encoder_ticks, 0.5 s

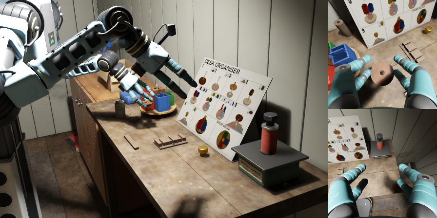R joints -16 61 29 132 62 -74 108, 472 -359 329, 68 10 -73, 15 -99 -1, 69, tips 19 -42 131, 19 43 131, -19 42 131, -19 -42 131. L joints -14 29 -23 130 4 -64 114, 429 152 128, 65 -16 -74, -24 -97 0, 48, tips 18 32 131, 19 -32 131, -19 -34 131, -19 34 132. Torso joints 851. Base. Camera 319 -1172 567, 12 93 -34, 99 -15 -5
1866,2746,2373,3547,2750,1206,3274,69,19,-42,131,19,43,131,-19,42,131,-19,-42,131,1883,2378,1787,3531,2090,1318,3350,48,18,32,131,19,-32,131,-19,-34,131,-19,34,132,851,0,0,2048

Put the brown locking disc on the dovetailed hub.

1865,2745,2374,3548,2749,1206,3274,69,19,-43,131,19,42,131,-19,43,131,-19,-43,131,1969,2367,1961,3522,2119,1151,3437,47,18,32,131,19,-32,131,-19,-27,130,-19,27,131,851,0,0,2048
